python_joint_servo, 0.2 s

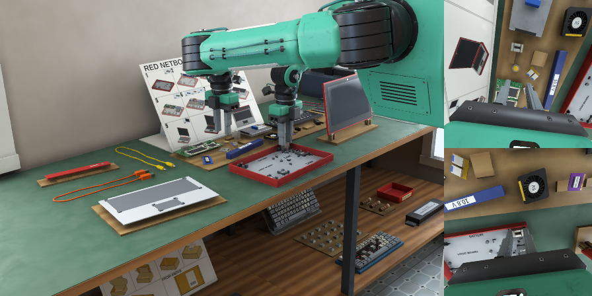R joints 96 16 -127 99 -89 54 78, 527 -48 36, -1 1 -100, 5 -100 -1, 23. L joints 81 14 -99 64 87 -76 -36, 700 58 62, -1 0 -100, -100 -4 1, 34. Torso joints 671. Base. Camera -519 1151 582, 70 -63 -34, -67 -74 -3
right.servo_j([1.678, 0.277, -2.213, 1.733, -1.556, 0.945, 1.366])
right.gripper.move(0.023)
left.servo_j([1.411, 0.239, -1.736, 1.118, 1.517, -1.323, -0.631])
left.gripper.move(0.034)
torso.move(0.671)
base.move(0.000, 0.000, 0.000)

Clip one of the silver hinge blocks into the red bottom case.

right.servo_j([1.667, 0.259, -2.239, 1.709, -1.552, 0.916, 1.357])
right.gripper.move(0.014)
left.servo_j([1.416, 0.237, -1.732, 1.110, 1.524, -1.331, -0.639])
torso.move(0.664)
